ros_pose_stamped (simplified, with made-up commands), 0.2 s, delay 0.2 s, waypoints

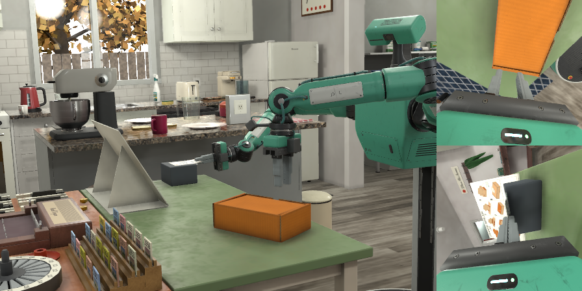R 709 -399 78, 99 14 -9, -9 -2 -100, 0. L 679 389 150, 3 2 -100, -84 -55 -3, 30. Base. Camera 1220 1675 457, -27 -95 -15, -96 28 -4
right_pose: {position: {x: 0.7093, y: -0.3986, z: 0.0783}, orientation: {x: -0.559, y: 0.482, z: -0.445, w: 0.507}}
right_gripper: {position: 0.0003}
left_pose: {position: {x: 0.6790, y: 0.3889, z: 0.1502}, orientation: {x: -0.880, y: 0.475, z: -0.005, w: 0.017}}
left_gripper: {position: 0.0297}
base: {forward: 0.0000, left: 0.0000, turn_left: 0.000}

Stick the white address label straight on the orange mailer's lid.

right_pose: {position: {x: 0.7067, y: -0.4000, z: 0.0933}, orientation: {x: -0.563, y: 0.482, z: -0.444, w: 0.504}}
right_gripper: {position: 0.0026}
left_pose: {position: {x: 0.6788, y: 0.3886, z: 0.1499}, orientation: {x: -0.880, y: 0.475, z: -0.005, w: 0.017}}
base: {forward: 0.0001, left: 0.0000, turn_left: 0.000}
